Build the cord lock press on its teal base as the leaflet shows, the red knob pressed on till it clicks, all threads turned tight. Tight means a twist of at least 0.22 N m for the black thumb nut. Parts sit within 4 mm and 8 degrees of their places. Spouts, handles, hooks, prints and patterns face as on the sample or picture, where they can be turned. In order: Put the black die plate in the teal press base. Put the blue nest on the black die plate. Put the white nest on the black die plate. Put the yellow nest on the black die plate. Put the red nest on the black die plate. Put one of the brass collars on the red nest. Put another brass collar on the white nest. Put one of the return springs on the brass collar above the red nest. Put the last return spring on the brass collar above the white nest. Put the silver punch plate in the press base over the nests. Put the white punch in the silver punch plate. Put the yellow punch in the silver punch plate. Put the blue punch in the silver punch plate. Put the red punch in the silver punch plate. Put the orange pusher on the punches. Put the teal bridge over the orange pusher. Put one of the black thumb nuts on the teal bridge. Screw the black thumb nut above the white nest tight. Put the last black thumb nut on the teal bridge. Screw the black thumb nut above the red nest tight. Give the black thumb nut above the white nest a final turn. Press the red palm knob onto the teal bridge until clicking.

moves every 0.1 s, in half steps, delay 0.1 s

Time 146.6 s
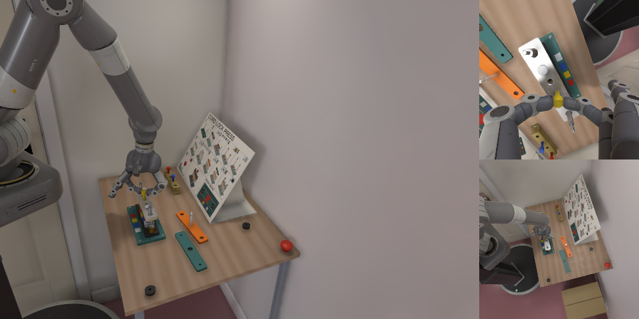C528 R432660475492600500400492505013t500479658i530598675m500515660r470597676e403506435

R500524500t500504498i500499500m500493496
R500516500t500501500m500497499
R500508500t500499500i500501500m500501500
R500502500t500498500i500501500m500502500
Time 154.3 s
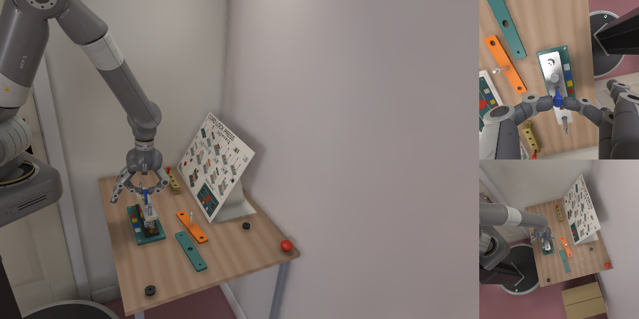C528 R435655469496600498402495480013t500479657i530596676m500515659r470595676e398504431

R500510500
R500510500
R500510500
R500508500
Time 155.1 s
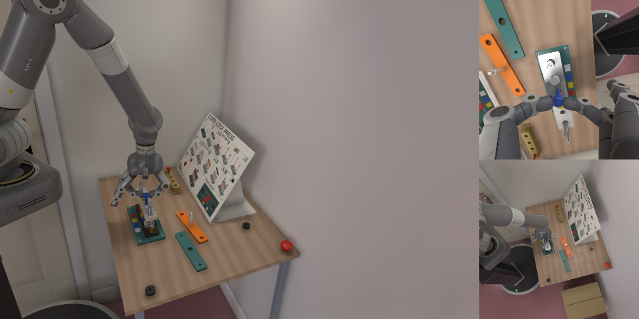C528 R435658469495600498402495480013t500479657i530596676m500515659r470595676e402506432

R500526500
R500530500
R500524500t500504499i500499500m500493497r500499500
R498514499t500501499m500497499r500499500
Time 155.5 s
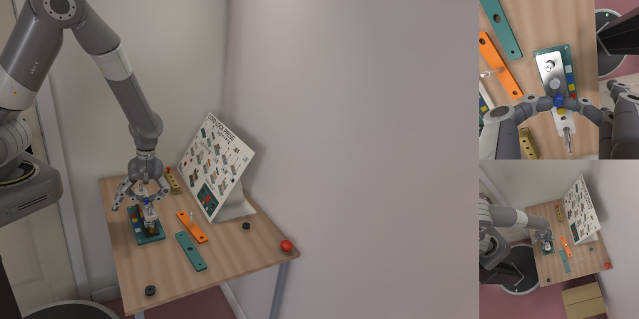C528 R435663469495600498402495480013t500479657i530596676m500515659r470595676e405508434

R500508500t500499500i500501500m500501500r500501500
Rt500498500i500501500m500502500r500501500
Rt500497500m500503500
Rt500495500m500504500
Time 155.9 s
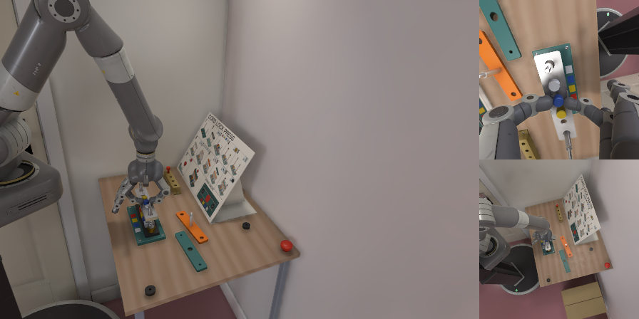C528 R435665469495600498402495480017t500478658i530596676m500518660r470596676e407509434

Rt500494501i500514492m500506500r500514492
Rt500496500i500517490r500519489
Rt500499500i500516490r500522486
Ri500515489r500516489
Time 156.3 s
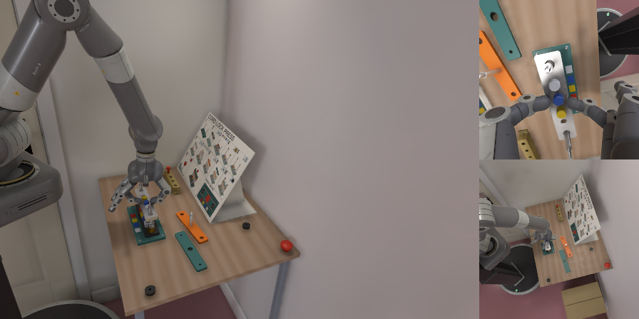C528 R435665469495600498402495480027t500473658i530609669m500523660r470610668e407509435

R500496500t500501500i500513490m500501500r500510492
R500486500r500505495
R499474502i500505496m500501500r500503497
R500458508
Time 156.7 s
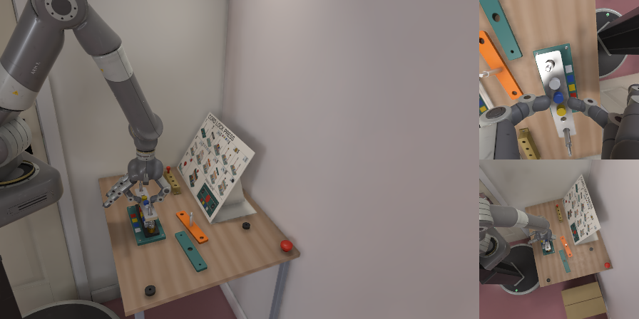C528 R435663469495600498402495480027t500473658i530623658m500524660r470622659e406508434

R503450524
R507456550499502502500
R509470580
R510484604499502502500
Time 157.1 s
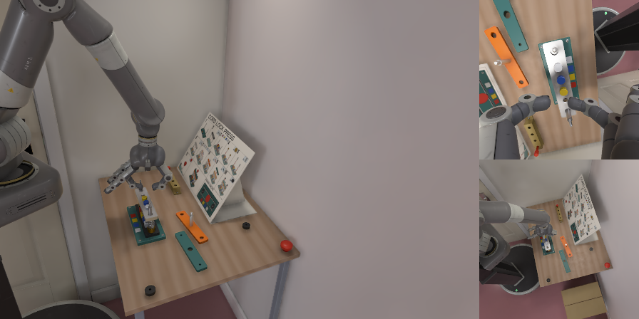C528 R436653477495600498402495481028t500474658i530625657m500525660r470625657e400505433

R508496616
R507510619
R505522619
R501530618
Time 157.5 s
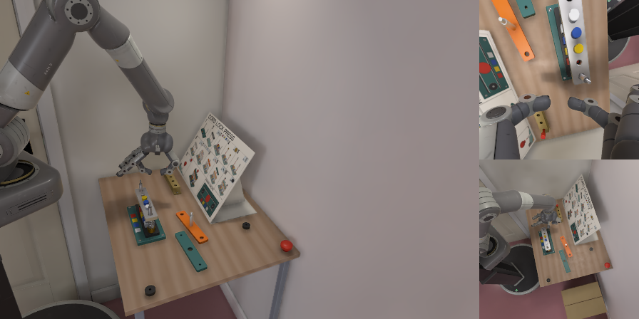C528 R437653502494600497402493481028t500474658i530625657m500525660r470625657e407510444

R500534615503498499500
R500536615
R500536615
R501536611503498497500
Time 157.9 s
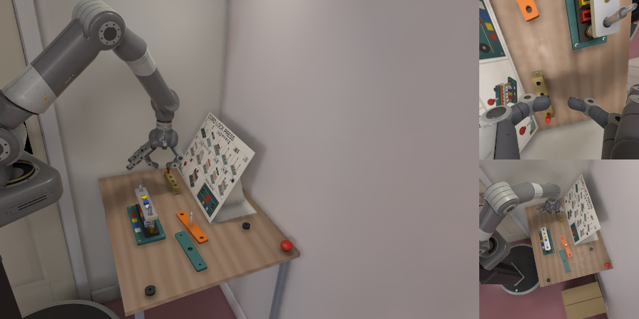C528 R437661528494600497402493481028t500474658i530625657m500525660r470625657e415522461

R499534602
R500528586
R500522567
R501514542
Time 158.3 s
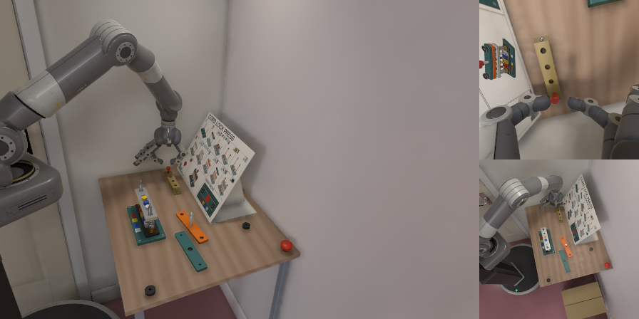C528 R437668549495600498402494480028t500474658i530625657m500525660r470625657e417535477

R501506523
R501502509
R499500502503500499500
hold
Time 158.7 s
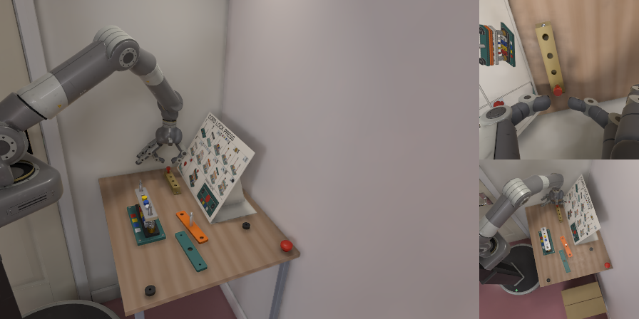C528 R437670554495600498402495480028t500474658i530625657m500525660r470625657e418539481

hold
R501510498
R501520498
R501528498
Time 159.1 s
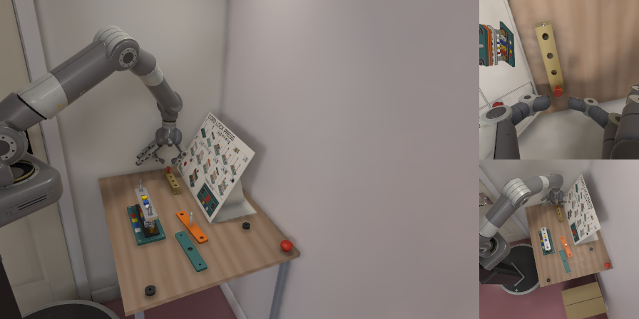C528 R437671554495600499402495480028t500474658i530625657m500525660r470625657e418539481

R500532500
R498528499500498500500
R500518500t500504500m500496500
R500510500t500512500m500488500
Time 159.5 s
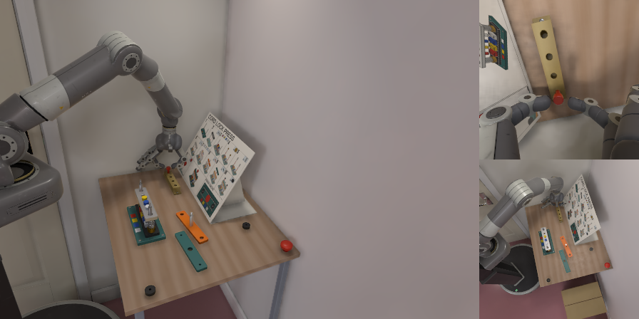C528 R437677554495600499402495479028t500474658i530625657m500525660r470625657e419543483

R500506500t500502500m500497499r500499501
R500504500t500501500m500498500r500501500
Rm500498499r500500501
Rt500502499i500497502m500493498r500495504
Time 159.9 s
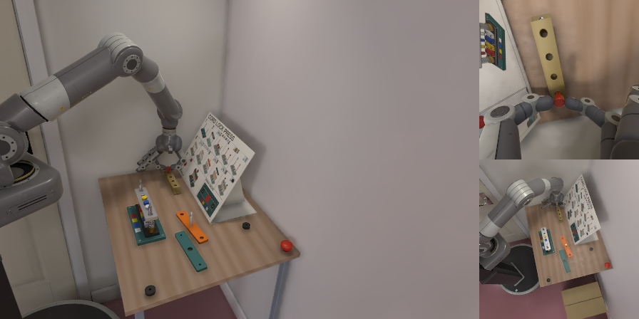C528 R437678554495600499402495479018t500478658i530625657m500519660r470625656e419544483

Rt500504498i500493506m500490496r500492506
Rt500504497i500493506m500491496r500492506
Rt500506497i500492506m500491496r500492506
R500496500i500492506r500492506
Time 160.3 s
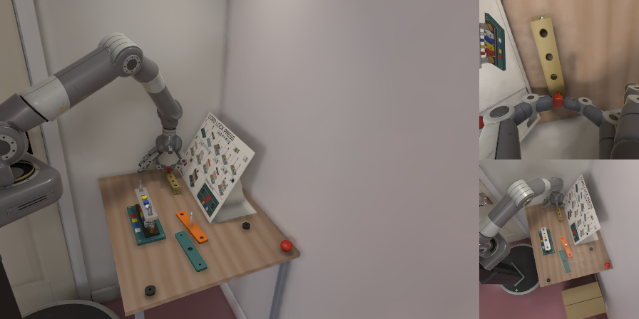C528 R437678554496600499402495479013t500479657i530618663m500515659r470617663e419544483

R500488500i500492506r500492505
R501478498i500492505r500492505
R499460497i500492505r500492505
R498444493r500492505
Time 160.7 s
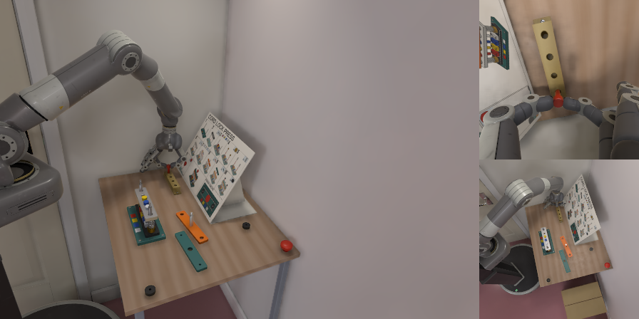C528 R437675553496600499402495479013t500479657i530608670m500515659r470607670e419542482

R498438472i500494503r500492504
R498442447r500492504
R496448419i500495502r500494503
R493454401500500500500i500495502r500496502
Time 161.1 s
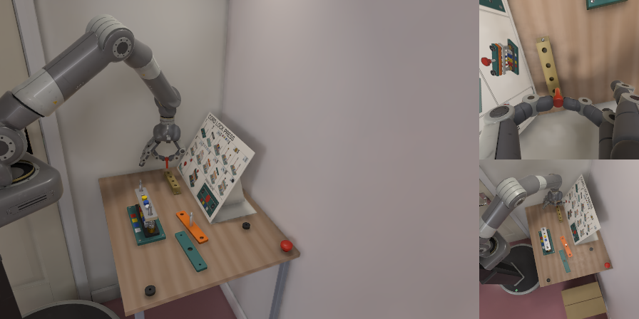C528 R437662545496600499402496479013t500479657i530601674m500515659r470598675e416532475

R492462391i500495502
R493466387
R494468385498500499500
R492470384
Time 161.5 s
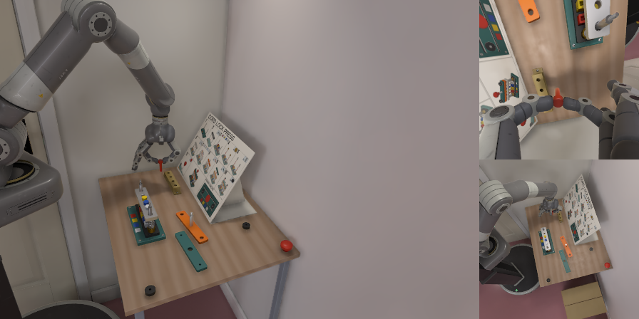C528 R435653521497600500402497479013t500479657i530596676m500515659r470595676e411517458

R488472385
R488476385
R485486393
R481498406
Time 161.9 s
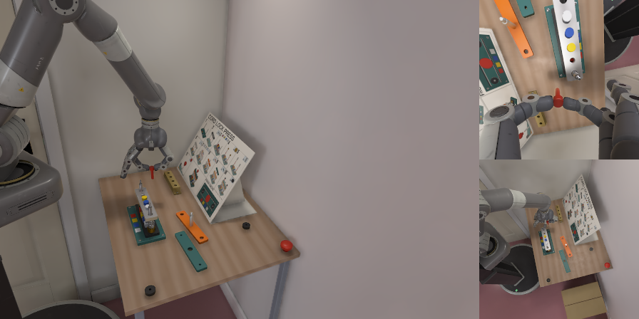C528 R433648496497600500402497479013t500479657i530596676m500515659r470595676e400506442

R480516429
R483530453
R490530478
R496524492
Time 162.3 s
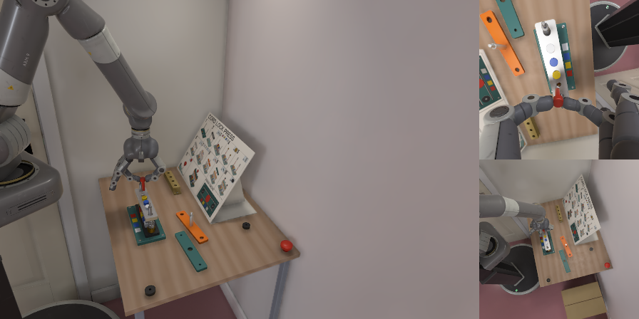C528 R429652482497600500402497479013t500479657i530596676m500515659r470595676e395503436

R498512499
R498504499
hold
R500500500
hold
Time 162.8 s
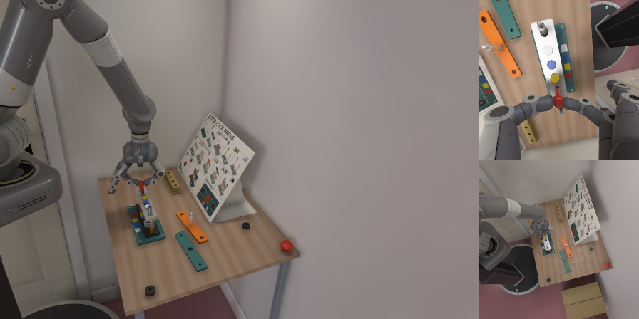C528 R428654482497600499402497479013t500479657i530596676m500515659r470595676e397504437

R502502501497500501500
R502504501497500503500
R502508501
R500510500
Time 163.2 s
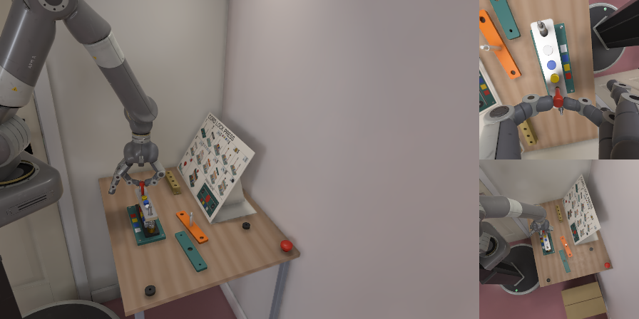C528 R429655482495600498402495479013t500479657i530596676m500515659r470595676e399505437

R498510499
R499510502
R500510500
R500508500
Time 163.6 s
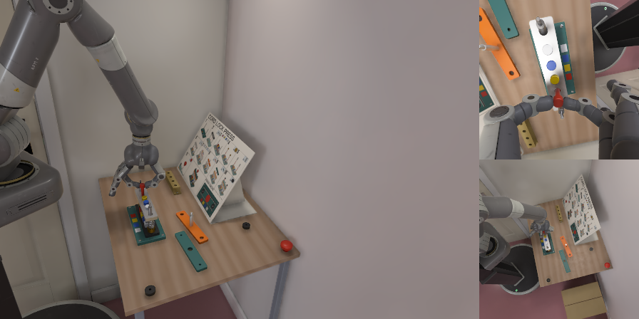C528 R428657482495600498402495479013t500479657i530596676m500515659r470595676e401506438

R500504500
hold
hold
hold
R500514500
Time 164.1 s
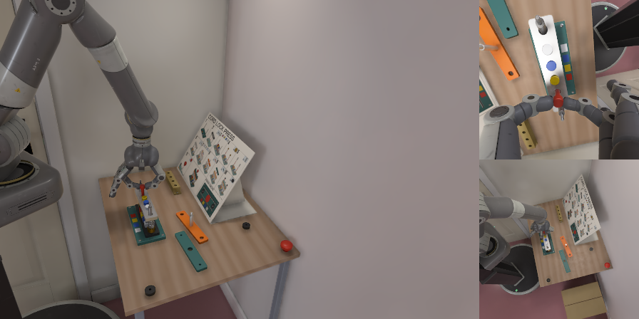C528 R428658482495600498402495479013t500479657i530596676m500515659r470595676e402506439

R500526500
R500530500
R500524500t500504498m500493497
R498516499t500501499m500498499
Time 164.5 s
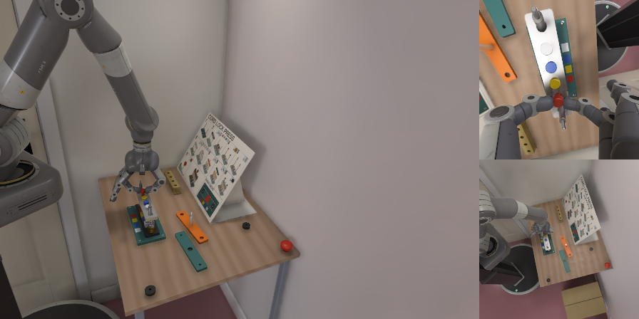C528 R429663482495600498402495479013t500479657i530596676m500515659r470595676e405509441

R500508500t500499500m500501500
Rt500498500m500502500
Rt500497500m500503500
Rt500495500m500504499
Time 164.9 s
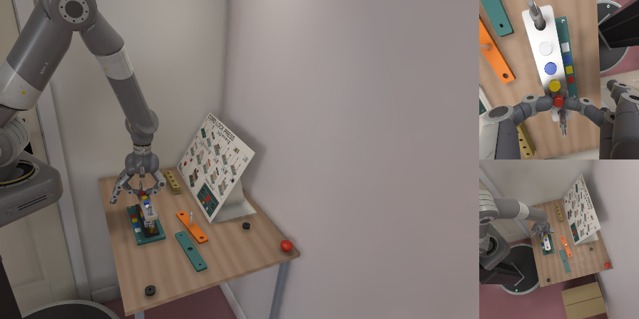C528 R429665482495600498402495479017t500478657i530596676m500518660r470595676e407510442

Rt500494501i500514493m500506500r500514492
Ri500520489r500517491
Rt500499501i500519488r500517490
Ri500514490r500515490
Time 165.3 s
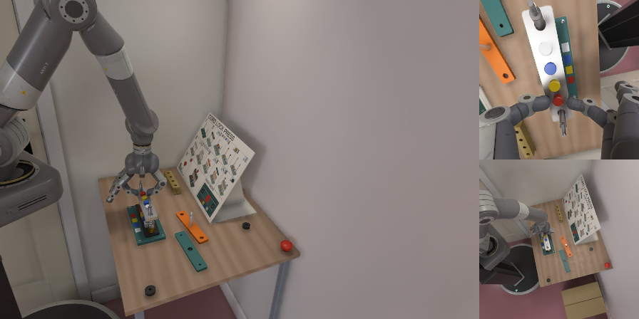C528 R428665482495600498402495479027t500473658i530611668m500523659r470608669e407510442

R500496500i500511492r500513490
R500486500t500501500r500510492
R503474499t500502500i500503497m500499500
R505458497500502500500t500504499i500499500m500496499r500499501
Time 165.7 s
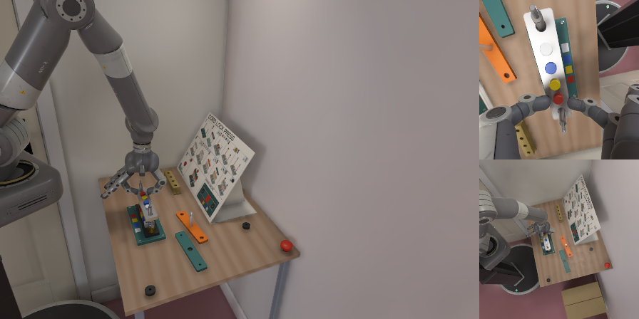C528 R429663482495600498402495479027t500473658i530623659m500524660r470623659e406509441

R519454491499506502500t500501500i500502498m500499500r500501499
R543460482501510504500t500503499i500502498m500496499r500498502
R572472472503518505500t500500501m500501501r500502498
R594482467502526507500t500499500i500505496
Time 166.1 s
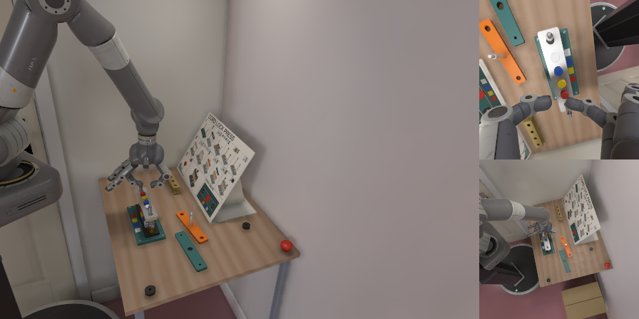C528 R435654479494600499401494485022t500476658i530620662m500521659r470623659e401506436

R604496468500536506500t500499500i500503497
R610512478498548506500i500505496
R605528487497556501500i500505496
R593546491497558497500
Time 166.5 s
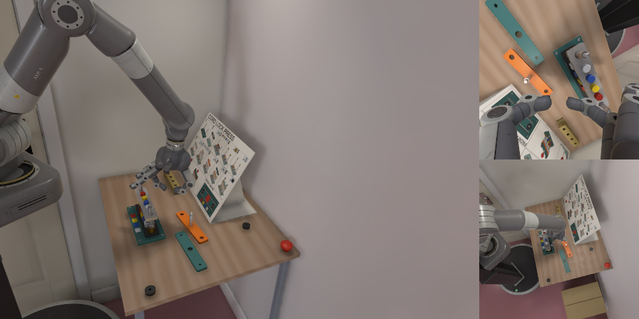C528 R458654473489599501402489516024t500475658i530620661m500522660r470624657e411511431

R571558493497552495500i500503497
R548560494499540491500
R531550493499528489500
R516534495499516491500
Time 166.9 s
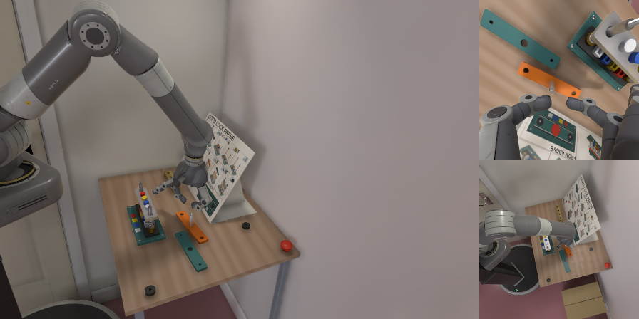C528 R473666471493600503414492550024t500475658i530624657m500522660r470624657e423521434

R507518498499508496500
R503508499
hold
hold
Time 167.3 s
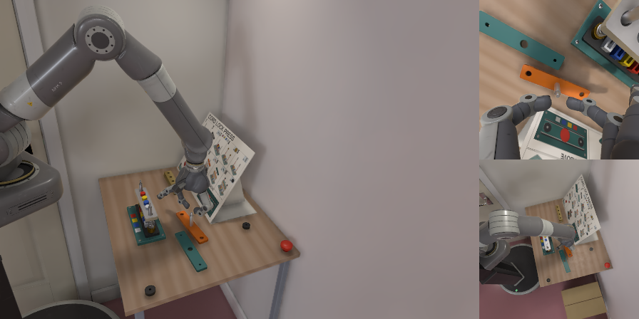C528 R474670470495600503417495555024t500475658i530624657m500522660r470624657e425524436

hold
R499514502
R500530500
R500542500e518522516
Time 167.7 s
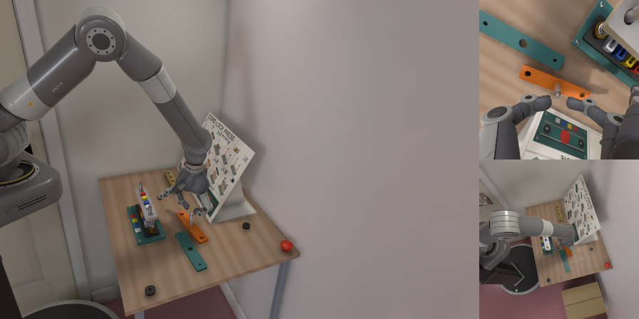C528 R474672471495600503416495555024t500475658i530624657m500522660r470624657e426524436

R500546500e520526517
R497540501
R500528500t500504500m500496500
R501516498t500505500m500495500
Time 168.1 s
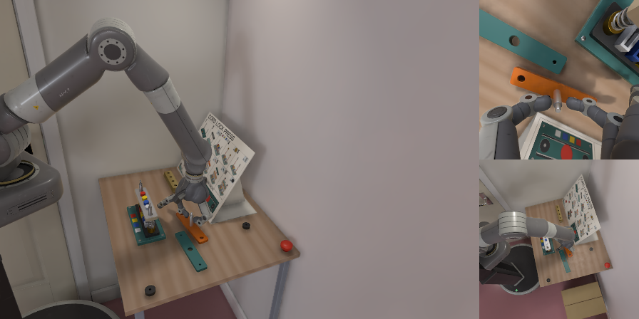C528 R474681471495600503416494555024t500475658i530624657m500522660r470624657e430530439

Rm500495500
R498502499t500504500m500495500
Rm500495500
Rt500498500m500495500
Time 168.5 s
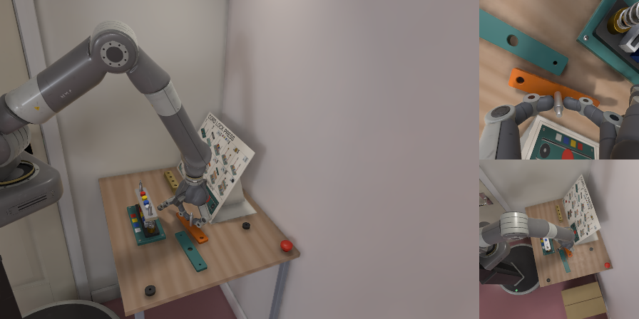C528 R474683470496600503416495555013t500480658i530624657m500516660r470624657e431531439

Rt500500499m500497498
Rt500505497i500495504m500491495r500495504
Rt500510495i500493506m500486491r500493506
R500498500t500511494i500492506m500484490r500492506
R500488500t500512494i500492506m500483490r500492506
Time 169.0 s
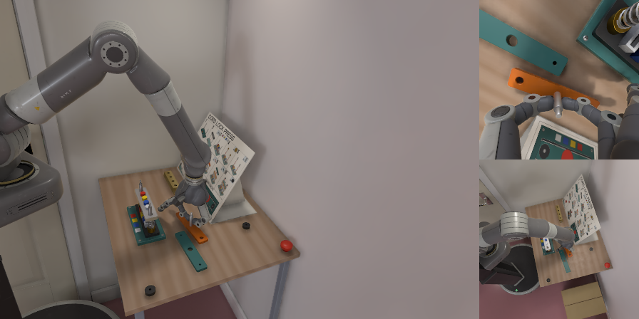C528 R474683471496600503416495555009t500481657i530620661m500513659r470620661e431531439

R500476500i500492506m500483491r500492506
R496456501t500511495i500492505r500492505
R489436501500504500500i500492505r500492505
R472418502499510502500i500492505r500492505
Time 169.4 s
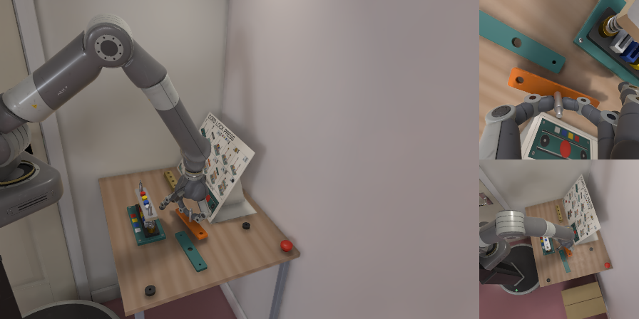C528 R474676471496600503417495555008t500482657i530610668m500513660r470610668e429528438

R451408503501512503500i500492505r500492505
R432408502501512503500i500492505r500492504
R420414500499510502500i500492504r500491504
R411424504499508502500
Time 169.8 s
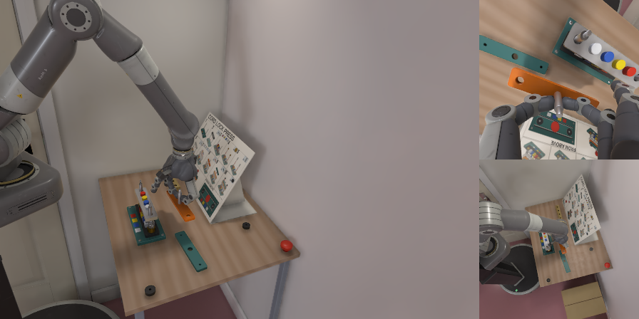C528 R462657471495600504422494562008t500482657i530600674m500513660r470600673e414514435

R406432504499508504500
R411442504499506504500i500498501m500482489r500498501
R419458504499504502500
R436482505
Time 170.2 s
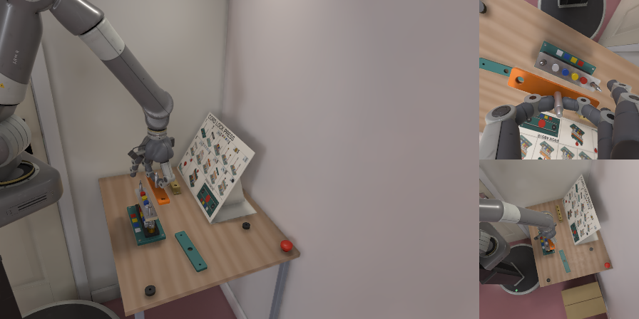C528 R442643472495600504425494566008t500482657i530596676m500513660r470595675e392502434

R453500504501502504500
R474514502
R489518501
hold
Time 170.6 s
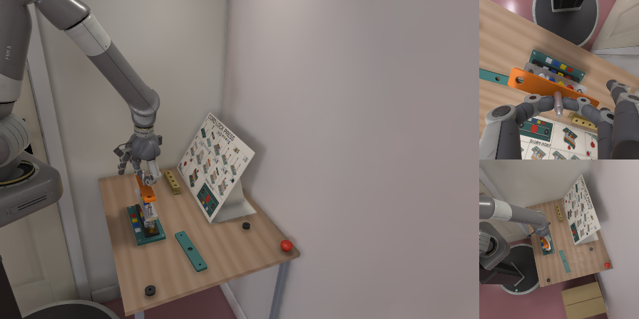C528 R433644472494600504426493567008t500482657i530595676m500513660r470595676e385499433

R500502500
hold
hold
hold
R500500500501500496500
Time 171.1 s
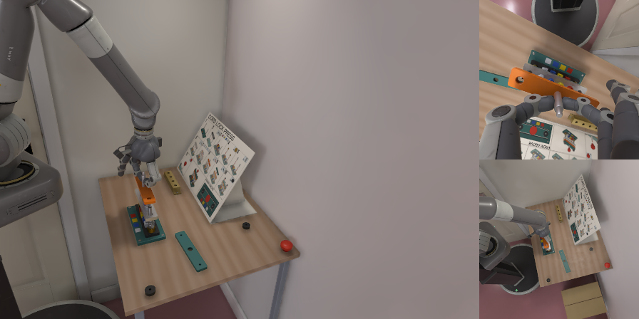C528 R433645472493600504426492567008t500482657i530595676m500513660r470595676e387499434

R501504498502498494500
R499506497
R498508499
R500510500
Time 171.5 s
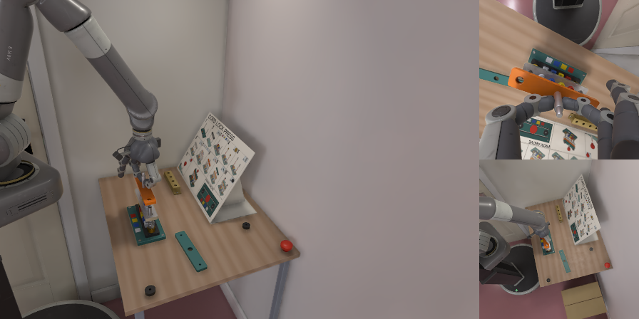C528 R433646472496600505425494566008t500482657i530595676m500513660r470595676e386499434

R500510500
R500508500
R500508500
R500508500
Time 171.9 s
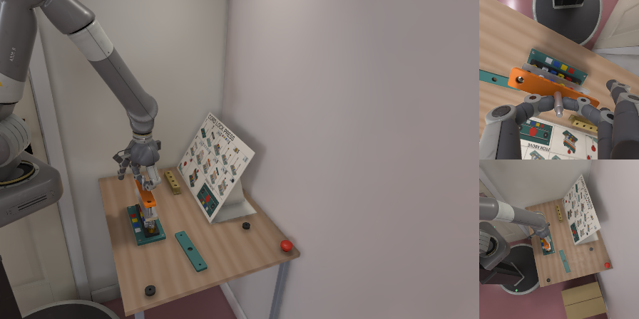C528 R433648472496600505425494566008t500482657i530595676m500513660r470595676e388500434

R500510500
R500510500
R500510500
R500508500
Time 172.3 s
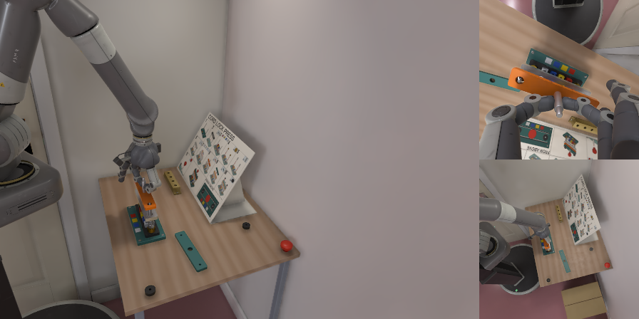C528 R433651472496600505425494566008t500482657i530595676m500513660r470595676e391501435

R500508500
R500508500
R500510500
R500510500
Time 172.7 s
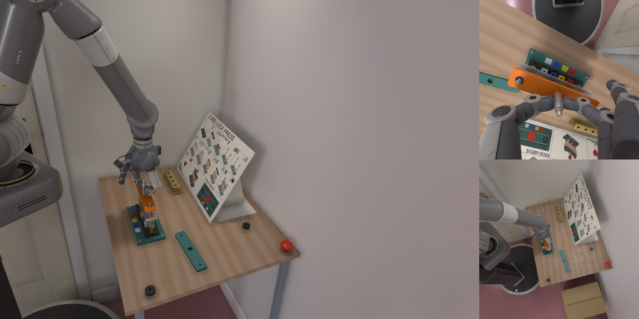C528 R433653472496600505425494566008t500482657i530595676m500513660r470595676e393502435

R500508500
hold
hold
hold
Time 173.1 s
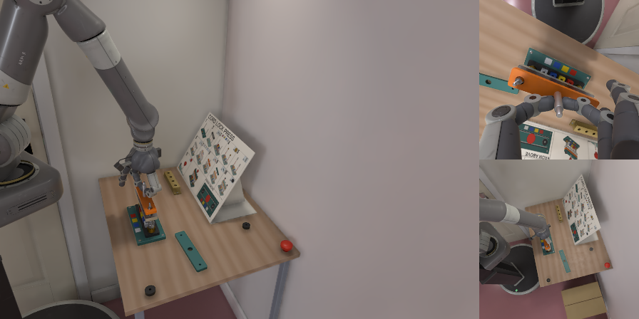C528 R433655472496600505425494566008t500482657i530595676m500513660r470595676e395503436

R500502500t500506497m500491495
Rt500499500m500499500
R500502500t500498500m500501500
Rt500497500m500502500
Rt500497499m500503499
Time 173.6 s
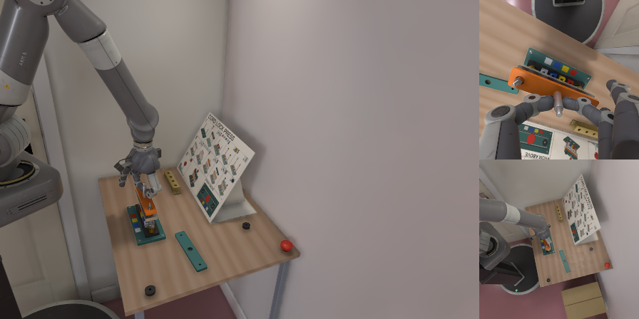C528 R434656472496600505425494566011t500480658i530595676m500514660r470595676e395503436

Rt500494500i500508496m500507499r500509496
Rt500496500i500517491r500516492
Rt500498500i500522486m500505500r500521488
R500498500r500519488
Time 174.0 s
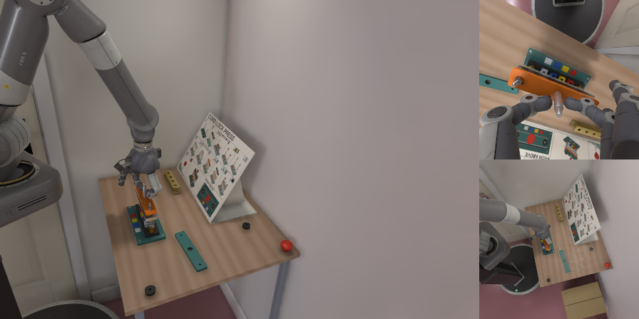C528 R433656472496600505425494566021t500476657i530603673m500520659r470602672e395503436

R500488500i500513490r500514490
R500478500t500497501i500509493m500504501r500508493
R503460499500504500500t500489501m500512501r500504496
R509448499500508500500m500511500r500503497
